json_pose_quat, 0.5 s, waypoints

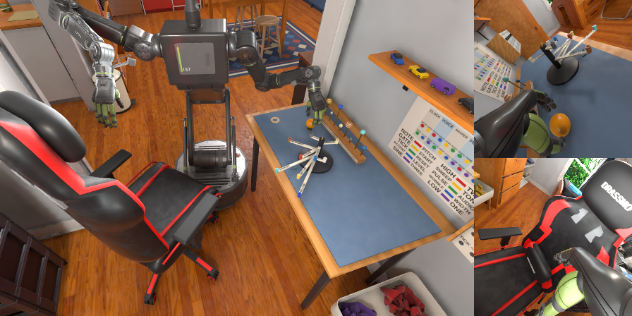R 379 -290 989, 0 0 -100, 100 0 0, 96, tips 15 -12 123, 21 106 124, 4 106 125, -13 107 122, -28 104 102. L 175 554 775, 0 0 -100, -96 -26 -1, 58, tips 15 -11 124, 24 -83 125, 6 -85 125, -10 -40 66, -22 -39 59. Base. Camera 1181 142 1604, -67 2 -74, 4 100 -1
{"right": {"position": [0.379, -0.290, 0.989], "rotation": [0.000, 0.707, 0.707, 0.002], "gripper": 0.096, "thumb": [0.015, -0.012, 0.123], "index": [0.021, 0.106, 0.124], "middle": [0.004, 0.106, 0.125], "ring": [-0.013, 0.107, 0.122], "little": [-0.028, 0.104, 0.102]}, "left": {"position": [0.175, 0.554, 0.775], "rotation": [0.003, -0.795, 0.607, 0.000], "gripper": 0.058, "thumb": [0.015, -0.011, 0.124], "index": [0.024, -0.083, 0.125], "middle": [0.006, -0.085, 0.125], "ring": [-0.010, -0.040, 0.066], "little": [-0.022, -0.039, 0.059]}, "base": [0.000, 0.000, 0.000]}

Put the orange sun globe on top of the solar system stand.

{"right": {"position": [0.379, -0.289, 0.989], "rotation": [-0.001, 0.707, 0.707, 0.001]}, "left": {"position": [0.175, 0.555, 0.751], "rotation": [0.004, -0.795, 0.607, 0.000], "gripper": 0.057, "thumb": [0.015, -0.010, 0.125], "index": [0.024, -0.082, 0.125], "middle": [0.006, -0.083, 0.126], "little": [-0.021, -0.039, 0.060]}}
